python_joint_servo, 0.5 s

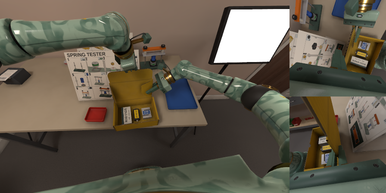R joints 63 40 -71 83 134 -65 -53, 506 -86 136, -3 81 -58, 100 3 -1, 7. L joints 104 16 -95 95 101 -81 14, 531 -25 281, 38 -24 -89, -92 -3 -38, 0. Torso joints 357. Base. Head -9 53. Camera 133 -11 586, 60 -9 -80, -15 -99 0
right.servo_j([1.092, 0.692, -1.243, 1.444, 2.342, -1.133, -0.933])
right.gripper.move(0.007)
left.servo_j([1.816, 0.283, -1.652, 1.650, 1.759, -1.417, 0.247])
left.gripper.move(0.000)
torso.move(0.357)
base.move(0.000, 0.000, 0.000)
head.move(-0.150, 0.921)

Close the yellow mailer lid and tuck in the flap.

right.servo_j([1.093, 0.696, -1.243, 1.450, 2.342, -1.133, -0.930])
right.gripper.move(0.005)
left.servo_j([1.816, 0.281, -1.651, 1.649, 1.759, -1.416, 0.247])
